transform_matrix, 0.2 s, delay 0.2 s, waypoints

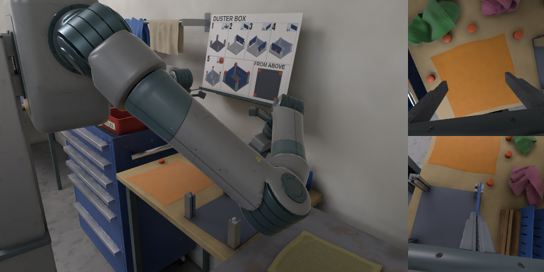R 521 -199 977, -7 42 -91, 99 17 0, 2. L 446 99 983, 0 0 -100, 0 -100 0, 128. Base. Camera -90 -815 1428, 54 77 -36, 82 -57 1
right matrix: -0.149 0.986 -0.071 0.521 0.893 0.165 0.419 -0.199 0.425 -0.001 -0.905 0.977; gripper: 0.002
left matrix: 1.000 0.000 -0.002 0.446 0.000 -1.000 0.001 0.099 -0.002 -0.001 -1.000 0.983; gripper: 0.128
base: 0.000 0.000 0.000

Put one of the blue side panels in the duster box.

right matrix: -0.149 0.986 -0.069 0.522 0.893 0.164 0.419 -0.199 0.425 0.000 -0.905 0.959; gripper: 0.000
left matrix: 1.000 0.000 -0.001 0.446 0.000 -1.000 0.001 0.099 -0.001 -0.001 -1.000 0.983
